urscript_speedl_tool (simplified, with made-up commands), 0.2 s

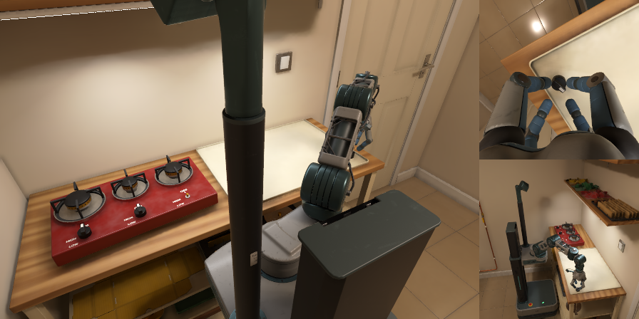R 462 647 1028, 0 100 0, -71 0 70, 45, tips 0 -32 157, 32 0 157, 0 32 157, -32 0 157. Base. Camera 711, -2 57 82, 100 3 0

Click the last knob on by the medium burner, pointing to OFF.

speedl(in_tool([-0.001, -0.001, 0.080, 0.00, 0.00, -0.07]), a=5)
rq_move(183)
set_thumb([0.000, 0.000, 0.000])
set_index([0.000, 0.000, 0.000])
set_middle([0.000, 0.000, 0.000])
set_ring([0.000, 0.000, 0.000])
set_base([0.000, 0.000, 0.00])
